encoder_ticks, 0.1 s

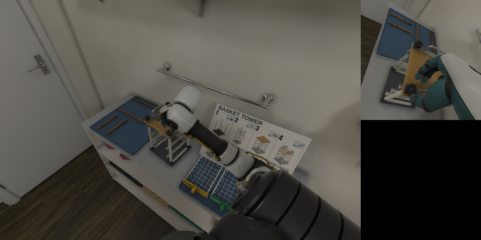R joints 7 40 124 29 -89 27, 444 -362 284, 0 0 -100, 99 -14 0, 30, tips 15 24 125, 24 69 125, 7 69 125, -10 40 66, -22 39 59. Torso joints 459. Base. Head -43 43. Camera 51 -62 786, 53 -50 -68, -68 -73 0
2127,2500,3456,2379,1032,2357,30,15,24,125,24,69,125,7,69,125,-10,40,66,-22,39,59,459,0,0,2048,1558,2537

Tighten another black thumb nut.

2129,2502,3458,2383,1028,2358,30,15,24,125,24,69,125,7,69,125,-10,40,66,-21,39,60,459,0,0,2048,1560,2535
